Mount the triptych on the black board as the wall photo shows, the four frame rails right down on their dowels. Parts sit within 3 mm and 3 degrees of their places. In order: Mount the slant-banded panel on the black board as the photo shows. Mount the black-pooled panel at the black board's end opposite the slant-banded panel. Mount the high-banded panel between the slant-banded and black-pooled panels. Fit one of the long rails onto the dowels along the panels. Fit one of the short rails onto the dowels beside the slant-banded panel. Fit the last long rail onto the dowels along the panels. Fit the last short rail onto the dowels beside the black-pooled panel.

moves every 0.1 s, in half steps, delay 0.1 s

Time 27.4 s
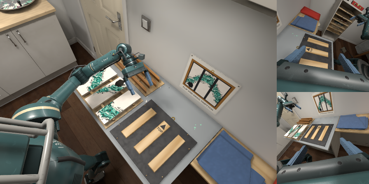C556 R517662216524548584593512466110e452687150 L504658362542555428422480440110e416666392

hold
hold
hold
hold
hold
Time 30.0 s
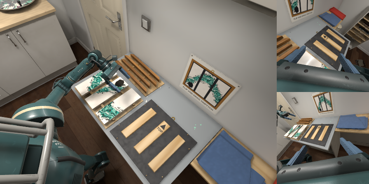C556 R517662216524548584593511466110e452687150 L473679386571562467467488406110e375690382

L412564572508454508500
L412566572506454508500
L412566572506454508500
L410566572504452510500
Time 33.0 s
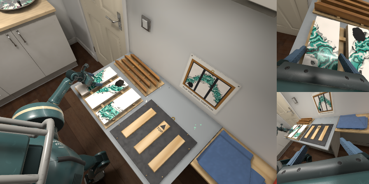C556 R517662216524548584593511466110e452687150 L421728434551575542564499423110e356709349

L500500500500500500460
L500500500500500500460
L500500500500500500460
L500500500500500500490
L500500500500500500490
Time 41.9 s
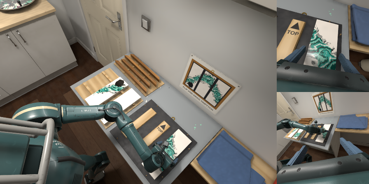C556 R517662216524548584593511466110e452687150 L540724305551575543564500423110e465669339

L473444527492500508500
L451464553488500514500
L430486572485500520500
L416498586481500524500
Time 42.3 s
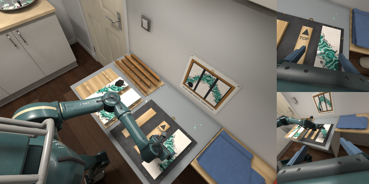C556 R517662216524548584593511466110e452687150 L532716313546581537564500423110e463665349

L412504592479500525500
L410504592479498525500
L410506592479498525500
L408506594479500525500e408490584
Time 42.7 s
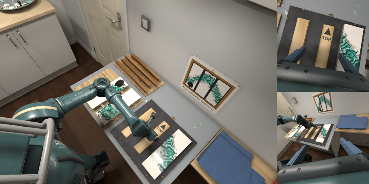C556 R517662216524548584594511466110e452687150 L511717334528593523564500424110e444665376

L410504594479500525500e402488575
L410502592479500523500e404486562
L410504592479500523500e401486553
L410504592481500524500
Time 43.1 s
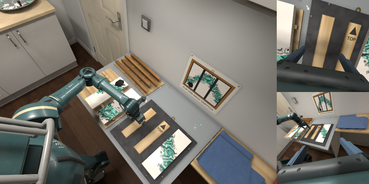C556 R517662216524548584593511466110e452687150 L492717354512599509564499423110e423662390

L410504592485500520500
L410502592490500514500
L410502594494498508500
L412502592498498504500
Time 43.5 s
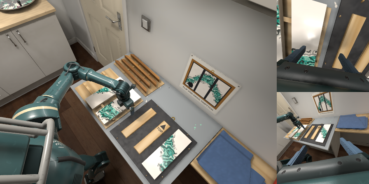C556 R517662216524548584593511466110e452687150 L473718373501600500565499424110e401658396

L412502592
L410502592
L410502592
L416504588
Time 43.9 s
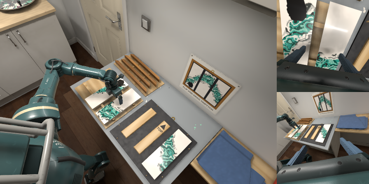C556 R517662216524548584594511466110e452687150 L454718392501600500565499424110e379653396

L424508578
L442512561
L465512535
L486510516
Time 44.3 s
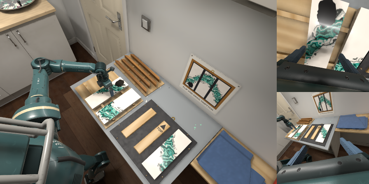C556 R517662216524548584593511466110e452687150 L442720405501600499565499424110e369650394

L496504506
hold
hold
hold
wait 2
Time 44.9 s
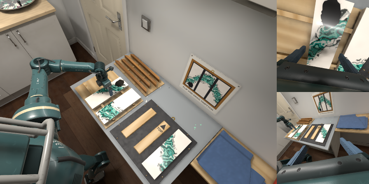C556 R517662216524548584593511466110e452687150 L441721406500600500565500424110e368650393

hold
L500506500
L500512500
L500522500
L500528500
L500532500
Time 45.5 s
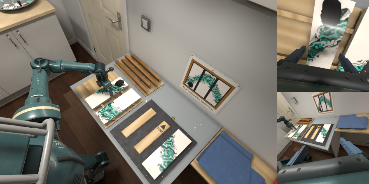C556 R517662216524548584593511466110e452687150 L441724406500600500565500424110e369650394

L500528500
L500522500
L500514500
hold
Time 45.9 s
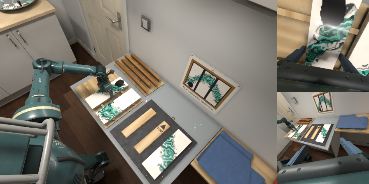C556 R517662216524548584593511466110e452687150 L441729406500600500565500424110e370651394

L500502500
L500500500500502500460
L500500500500502500460
L500500500500500500460
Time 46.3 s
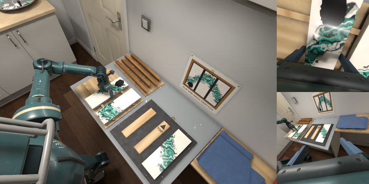C556 R517662216524548584593511466110e452687150 L441730406500600500565500424109e371651394

L500500500500500500490
L500500500500500500490
L500500500500500500490
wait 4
L500492500
L500482500
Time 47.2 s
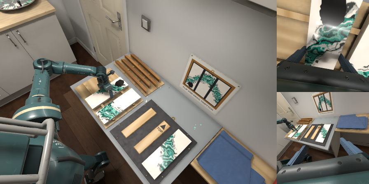C556 R517662216524548584593511466110e452687150 L441730406500600500564500424103e370651394

L500462500
L500450500
L500452500
L500466500
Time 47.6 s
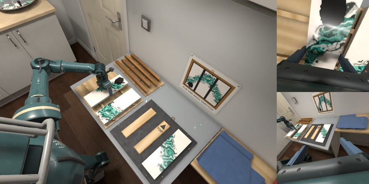C556 R517662216524548584593511466110e452687150 L441722406500600500564500424103e369650394

L500482500
hold
hold
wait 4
L506498494500510500500
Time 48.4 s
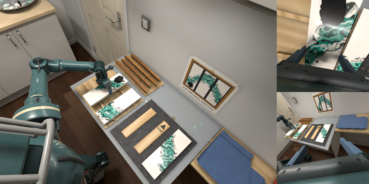C556 R517662216524548584593511466110e452687150 L441719406500600500564500424103e368649393

L514496486500522500500
L527492475500540500500
L537490467500556500500
L543492459500566500500e538504513
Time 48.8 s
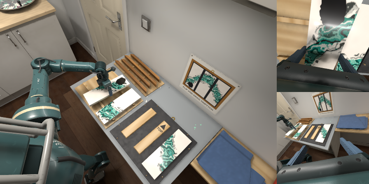C556 R517662216524548584593511466110e452687150 L445718402500600500547499412103e372651394

L545494457500570500500e542506509
L547494455500572500500
L545498453500572500500
L545496455500572500500
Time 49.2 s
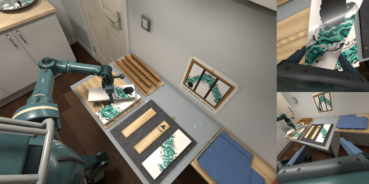C556 R517662216524548584593511466110e452687150 L455717393500600500497500400103e381653396

L545496457500572500500
L547498457500572500500
L547498455498572498500
L547498455498572500500
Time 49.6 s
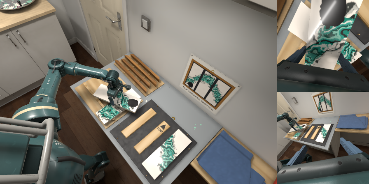C556 R517662216524548584593511466110e452687150 L464716384500600500446500416103e392656397

L547500457500572500500
L547502455500572500500e558506496
L545502455500572498500e556502493
L545500455500572498500
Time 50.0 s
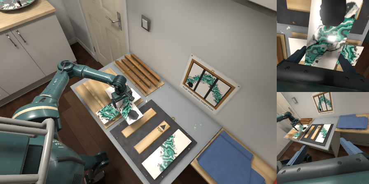C556 R517662216524548584593511466110e452687150 L474717374499600500411499455103e404658396

L545502455500572500500
L545502455500572500500
L545502455500572500500
L545504455500572498500
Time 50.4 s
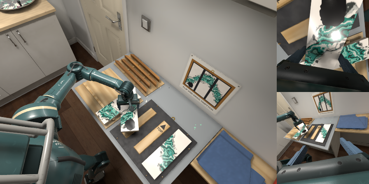C556 R517662216524548584593511466110e452687150 L484717365499600500400499506103e416659393

L545506455500574498500
L545508455500572500500
L543510457500568500500
L537520465500558500500
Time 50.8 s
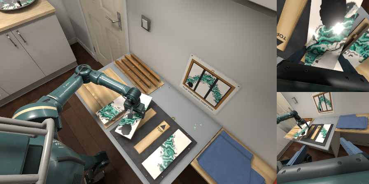C556 R517662216524548584593511466110e452687150 L492718357500600500414500551103e425660390

L527530475500542498500
L514538484500524500500
L504540494500510500500
L500534500
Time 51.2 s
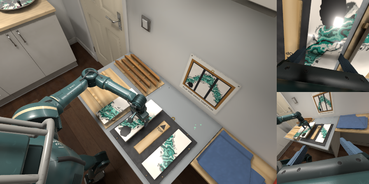C556 R517662216524548584593511466110e452687150 L498725351500600501435499576103e432664385

L500522500
L500510500
hold
hold
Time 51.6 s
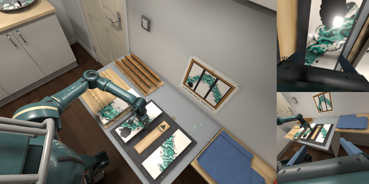C556 R517662216524548584593511466110e452687150 L498729351500600500436499576103e432665385

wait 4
L500500500
L500502500
hold
L500502500
L500502500
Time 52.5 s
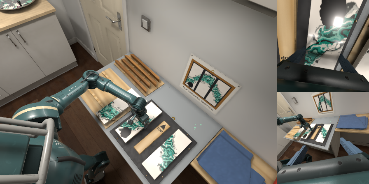C556 R517662216524548584593511466110e452687150 L498730351500600501435500576103e432665385

L500504500
L500508498
L500510498
L500512500
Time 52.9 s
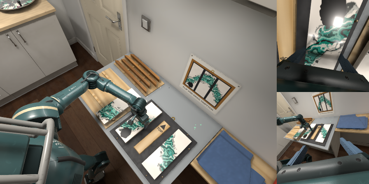C556 R517662216524548584593511466110e452687150 L498731350500600500436500576103e432666384

L498512502
L500512500
L500508500
hold
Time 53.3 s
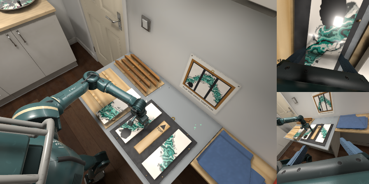C556 R517662216524548584593511466110e452687150 L498734351500600501435499576103e432667384

L500500500
hold
hold
L500500500498500500510
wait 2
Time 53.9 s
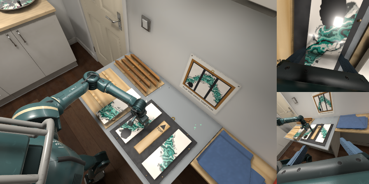C556 R517662216524548584593511466110e452687150 L498734351500600500435500576108e432667384

hold
L500494500
L500482500
L500462500
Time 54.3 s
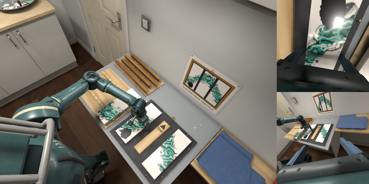C556 R517662216524548584593511466110e452687150 L498732351500600500436500576110e432666385

L500440500
L492432508
L475438519
L451458539
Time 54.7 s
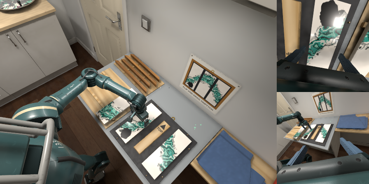C556 R517662216524548584593511466110e452687150 L496719353500600500435500576110e429661387

L426482560
L410500576e395482541
L404506582
L406508578
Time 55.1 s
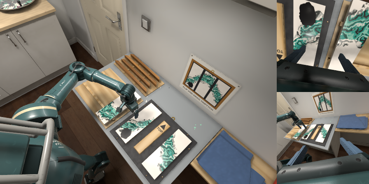C556 R517662216524548584594511466110e452687150 L481717365500600500435500576110e415658394

L414512572
L435514554
L461514533
L484512516502500500500
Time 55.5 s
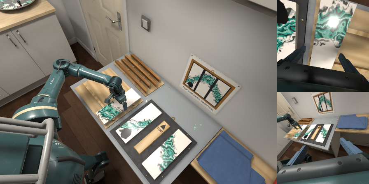C556 R517662216524548584594511466110e452687150 L465720378500600499435501576110e394655397

hold
L498502500
hold
hold
hold
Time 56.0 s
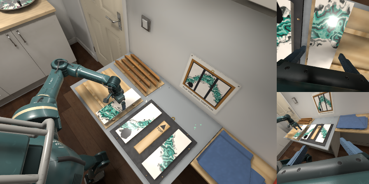C556 R517662216524548584593511466110e452687150 L464721379500600500435500576110e391655397

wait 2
L500504500
L500512500
L500522500
L502528502
L500530502
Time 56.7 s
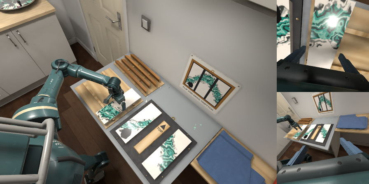C556 R517662216524548584593511466110e452687150 L464723379500600500435500576110e392656397

L500528500
L500522498
L500514500
L500506500
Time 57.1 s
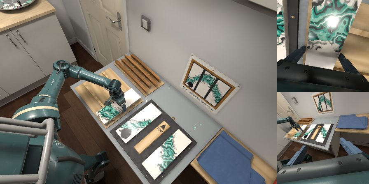C556 R517662216524548584593511466110e452687150 L464729379500600500435500576110e393658397

L500502500
L500500500500500500460
L500500500500500500460
L500500500500500500460
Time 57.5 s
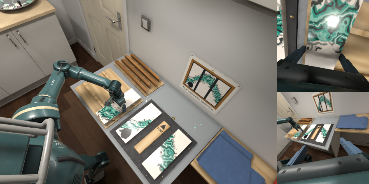C556 R517662216524548584593511466110e452687150 L464730379500600500435500576105e393658397

L500500500500500500460
L500500500500500500490
L500500500500500500490
L500500500500500500490
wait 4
L500492500
L500482500
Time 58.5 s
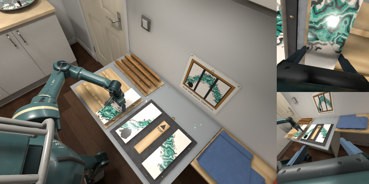C556 R517662216524548584593511466110e452687150 L464730379500600500435500576103e393658397

L500462500
L500450500
L500452500
L500466500
